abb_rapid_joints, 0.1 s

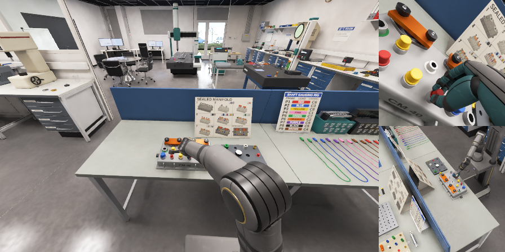R joints -39 15 -10 108 -41 31 71, 500 188 87, 3 2 -100, 99 -17 3, 6, tips 13 29 104, 20 47 105, 5 49 104. Torso joints 511. Base. Camera 26 163 639, 81 4 -59, 5 -100 0
MoveAbsJ [-38.7,15.4,-10.0,108.5,-40.7,30.9,70.6], vmax, fine, tool0;
g_MoveTo 6.1;
Set_thumb [12.9,29.2,103.8];
Set_index [19.7,46.5,105.1];
Set_middle [5.3,49.2,103.9];
Set_torso [511.1];
Set_base [0.0,0.0,0.0];

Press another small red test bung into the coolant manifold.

MoveAbsJ [-38.4,15.4,-9.8,108.3,-40.0,31.1,69.8], vmax, fine, tool0;
g_MoveTo 0.0;
Set_thumb [14.2,39.0,100.8];
Set_index [18.3,41.3,103.2];
Set_middle [5.2,44.4,102.6];
Set_base [0.0,-0.1,0.0];
